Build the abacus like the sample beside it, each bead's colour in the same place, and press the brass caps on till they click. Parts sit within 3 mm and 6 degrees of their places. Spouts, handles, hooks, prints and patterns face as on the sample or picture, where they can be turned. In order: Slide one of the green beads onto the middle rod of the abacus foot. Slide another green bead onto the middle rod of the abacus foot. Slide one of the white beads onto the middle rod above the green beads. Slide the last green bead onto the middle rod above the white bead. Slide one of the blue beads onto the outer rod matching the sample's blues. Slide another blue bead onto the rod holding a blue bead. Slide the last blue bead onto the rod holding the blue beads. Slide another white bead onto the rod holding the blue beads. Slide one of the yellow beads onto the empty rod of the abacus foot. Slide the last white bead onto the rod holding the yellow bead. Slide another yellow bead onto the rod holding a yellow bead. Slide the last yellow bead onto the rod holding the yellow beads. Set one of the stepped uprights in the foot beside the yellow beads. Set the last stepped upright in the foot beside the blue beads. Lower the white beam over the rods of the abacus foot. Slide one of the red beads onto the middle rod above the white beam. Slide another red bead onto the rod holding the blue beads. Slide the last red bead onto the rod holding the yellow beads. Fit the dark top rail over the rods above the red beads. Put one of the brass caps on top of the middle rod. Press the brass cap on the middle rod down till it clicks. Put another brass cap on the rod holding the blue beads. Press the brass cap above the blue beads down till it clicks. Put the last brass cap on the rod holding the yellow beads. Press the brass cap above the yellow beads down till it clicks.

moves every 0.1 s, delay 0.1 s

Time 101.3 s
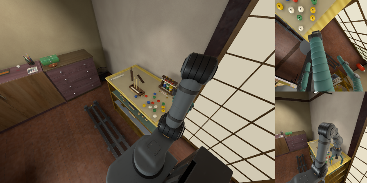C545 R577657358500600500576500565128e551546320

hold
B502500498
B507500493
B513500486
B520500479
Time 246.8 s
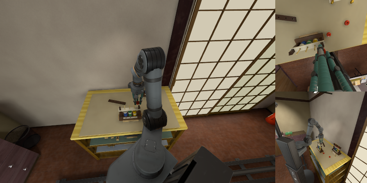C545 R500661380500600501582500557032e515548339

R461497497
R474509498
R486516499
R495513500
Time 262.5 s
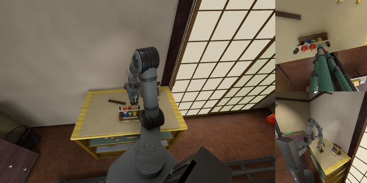C545 R495664380500600501580499560032e510549340

hold
hold
R500506500
R500513499
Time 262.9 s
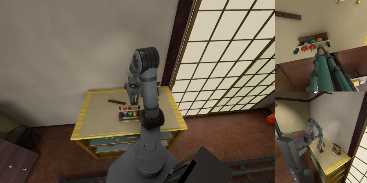C545 R495664380500600501580499560032e510549340

R500519500
R499522501
R500524500
R500523500500500501510
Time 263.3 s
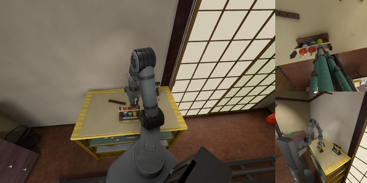C545 R495672380500600500580499560032e508552346

R500515500500500501506
R500506500
hold
hold
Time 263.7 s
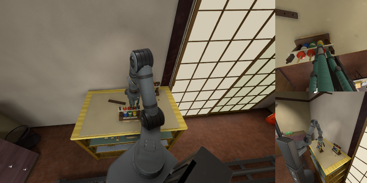C545 R495679380500600500580500560038e506555351

hold
hold
hold
hold
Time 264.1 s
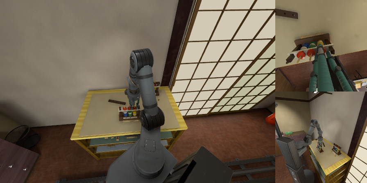C545 R495679380500600500580500560038e506555351

R500489500
R500476500e510490482
R500463500e514487474
R499457501
